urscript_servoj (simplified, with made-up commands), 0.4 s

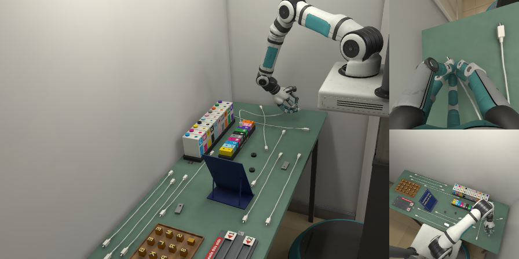R joints 28 68 90 140 -54 158, 390 -321 871, -56 -30 -77, 68 36 -64, 6, tips 0 -11 143, 12 -4 150, 9 7 144, -8 7 144, -12 -4 149. Torso joints 866. Base. Camera -80 1467 1775, 46 -75 -48, -87 -48 -10
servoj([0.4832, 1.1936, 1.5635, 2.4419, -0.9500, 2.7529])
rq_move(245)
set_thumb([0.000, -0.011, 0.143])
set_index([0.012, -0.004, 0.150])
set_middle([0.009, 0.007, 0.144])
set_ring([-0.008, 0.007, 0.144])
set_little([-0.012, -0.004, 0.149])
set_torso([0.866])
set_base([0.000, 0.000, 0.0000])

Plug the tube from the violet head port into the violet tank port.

servoj([0.4804, 1.1865, 1.5677, 2.4424, -0.9527, 2.7502])
rq_move(255)
set_thumb([0.000, -0.005, 0.140])
set_index([-0.015, 0.005, 0.132])
set_middle([-0.002, -0.002, 0.135])
set_ring([0.004, -0.004, 0.134])
set_little([0.015, 0.005, 0.131])
